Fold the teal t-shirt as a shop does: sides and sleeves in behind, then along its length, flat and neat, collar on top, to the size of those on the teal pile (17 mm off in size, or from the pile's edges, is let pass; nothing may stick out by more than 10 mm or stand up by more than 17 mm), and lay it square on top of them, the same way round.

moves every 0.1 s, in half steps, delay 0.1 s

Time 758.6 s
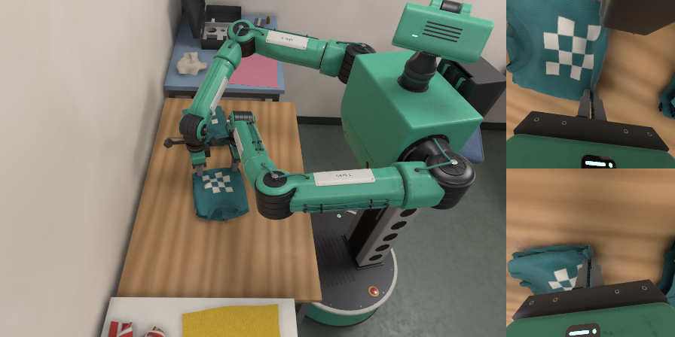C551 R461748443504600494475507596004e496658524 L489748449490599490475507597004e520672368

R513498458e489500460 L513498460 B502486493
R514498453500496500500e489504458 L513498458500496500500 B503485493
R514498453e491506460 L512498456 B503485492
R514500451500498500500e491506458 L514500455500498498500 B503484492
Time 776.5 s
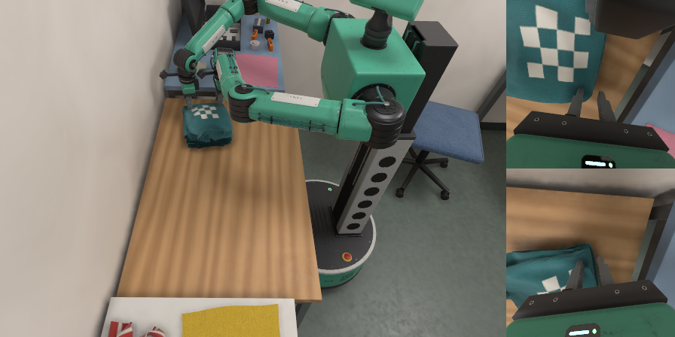C551 R440742531498600499474500597034e500653596 L469743538489599496474501597034e500672452

R500498506 L500498506500500500500
R500498504 L500498504
hold
hold
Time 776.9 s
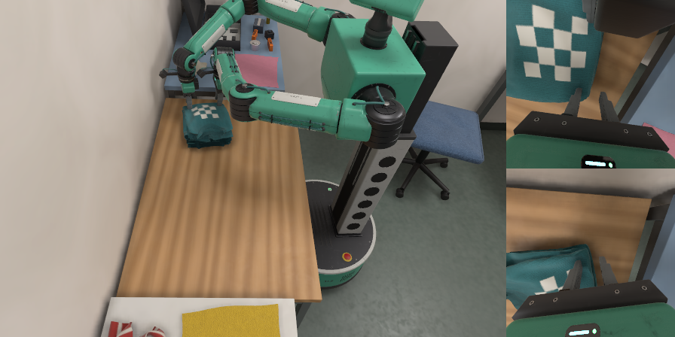C551 R440742532499600499474501596034e500653597 L468743540488599496474500597034e500672454

hold
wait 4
R502482498 L502484498
R502466498 L502468498
R504452496 L504452496
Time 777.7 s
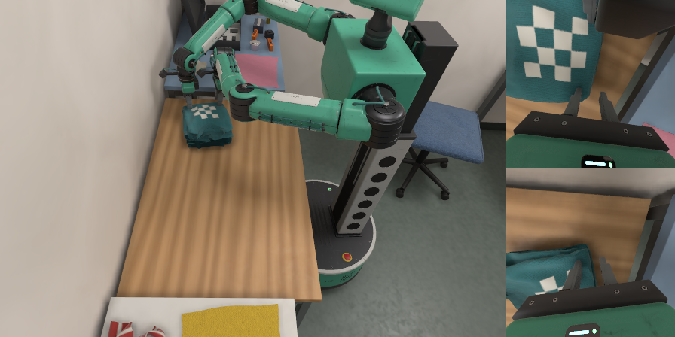C551 R440741532499600499474501597034e500653597 L468742540488599496474500597034e500671454

R506446490502500500504 L508444490500500500504
R507440470 L511440470e487468464
R510444448500500498500 L516442449500500498500e482464445
R514456433500500498500 L520454435
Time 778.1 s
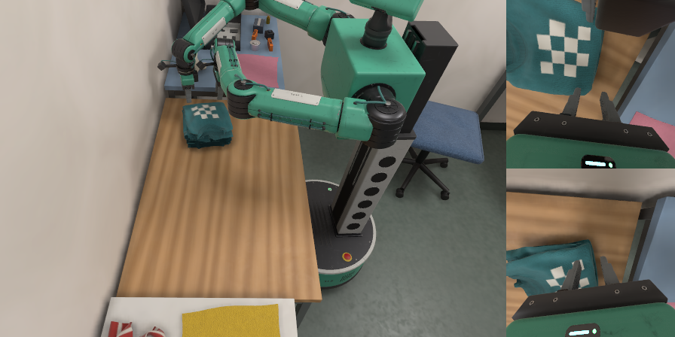C551 R441731530498600500474500597038e501648597 L469731537488599497474500597038e498666450

R516472429502500498503 L522470431502500498503
R516484431e474488447 L524484431
R516492431502500500500 L522492433502500498500
R516494431504500502500 L522496433504500500500
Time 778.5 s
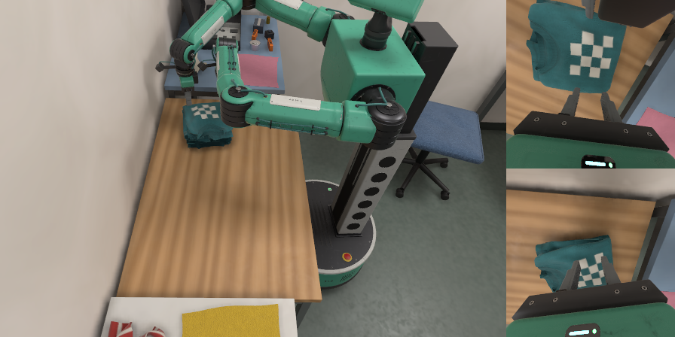C551 R443724516500600500474499597041e497645588 L473724524489599498474499597041e494661434

R516496429 L522496431
R515494425 L522496429502500500500e499498424
R517496425502500500503 L521496427502500500503e501492426
R519496425504500502500 L523498425504500500500
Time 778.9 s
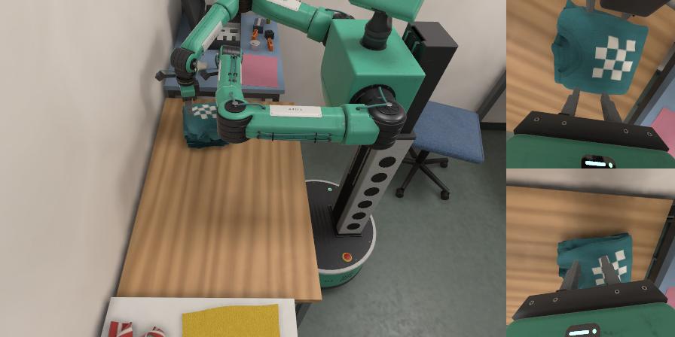C551 R446723502499600503474497597041e493643578 L477723510489599500474497597041e493661419

R519498423504500502500e482500431 L523498423
R517494423504500502500 L521496425502500500500
R520498429 L522498431502500500500
R516500441 L518500443502500500500
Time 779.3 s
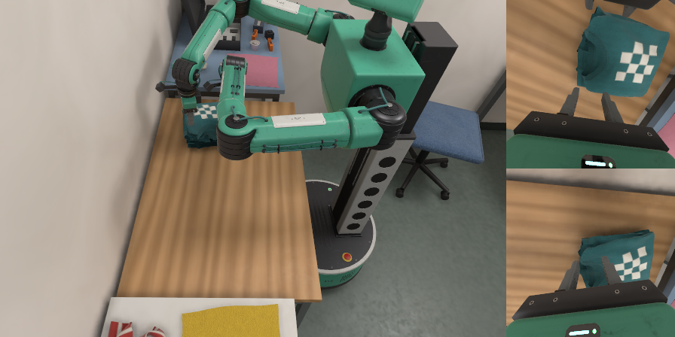C551 R449723486498600506474494596044e489642564 L481723495488599503474494597044e495660402

R511498458 L513498458
R507498478 L509498478
hold
hold
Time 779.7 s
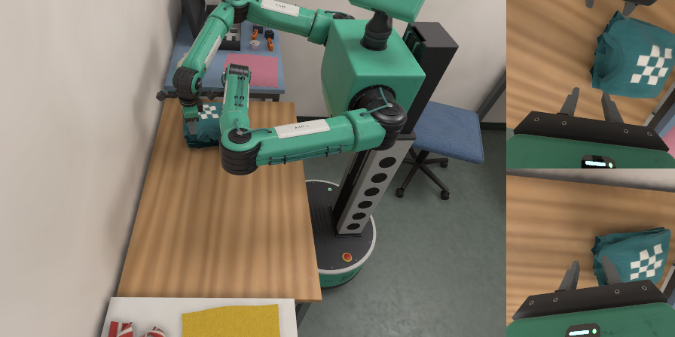C551 R451723477498600506474494596044e488643556 L484723485488599504475493596044e497660392

R502498502502500500500
hold
hold
hold
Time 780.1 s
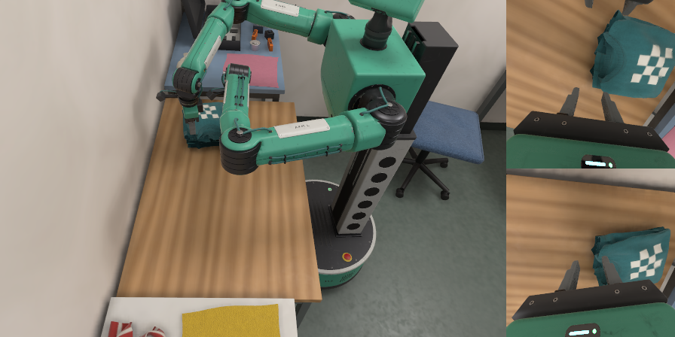C551 R451723477498600507474493596044e488643556 L484723485488599504474493596044e497660392

hold
R502498502
R502498504 L500500502
hold
hold
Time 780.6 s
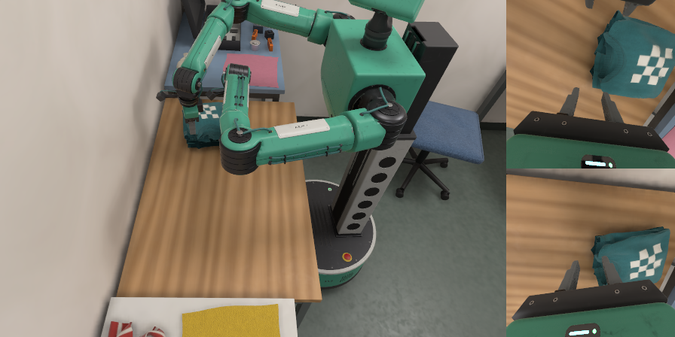C551 R451723477498600507474493596044e488643556 L484723485488599504474493596044e497660392

hold
R502512510498500498500 L500512514498500498500
R503526522496500496500 L497526528496500496500
R503534530494500496500 L495536538496500496500
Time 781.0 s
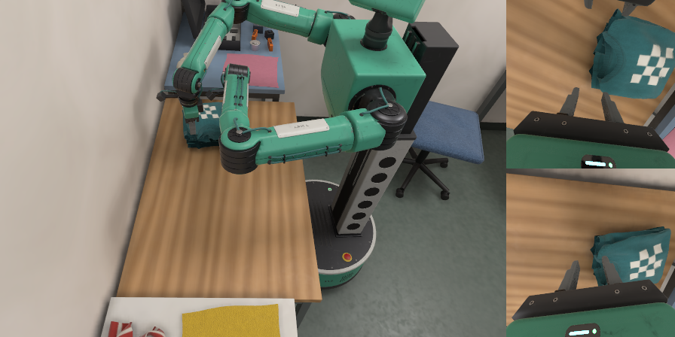C551 R452725478499600506474494596044e488643557 L483725487489599503474494596044e497661394

R503534530494500496497 L493536538496500496497
R505532526494500496500 L495534536494500496500
R505530524494500496497 L495530534494500496500
R505526516496500496500 L499526522
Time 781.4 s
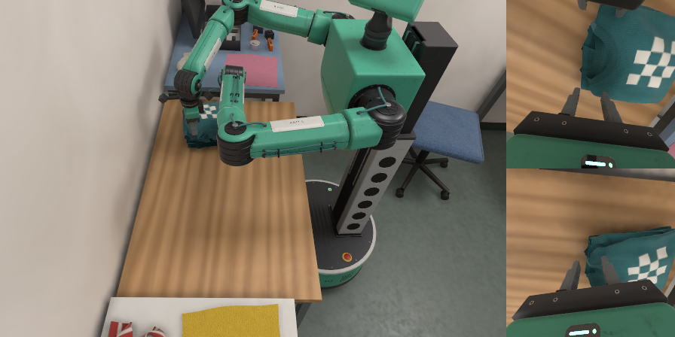C551 R452731484502600502474498597041e488648563 L482732494492600499474499597041e495665403

R502520506496500498500 L500520508498500500500
R502516498 L502518498498500500500
R504518498498500500500 L502518496
R502518498496500498500 L502518498498500500500
